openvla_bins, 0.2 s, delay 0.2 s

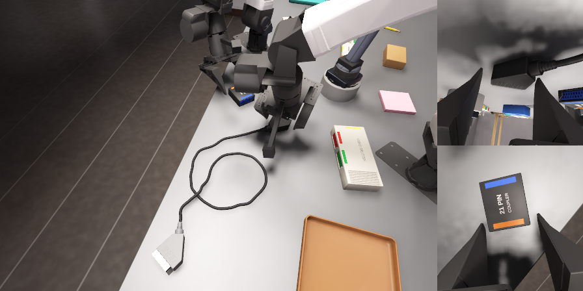R 48 -166 711, 24 86 46, -88 39 -27, 69. L 155 -60 630, 28 11 95, -87 -40 30, 70. Camera 485, -1 -60 -80

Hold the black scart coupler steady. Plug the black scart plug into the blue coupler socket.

128 128 128 128 128 128 134 129 128 128 128 129 128 123
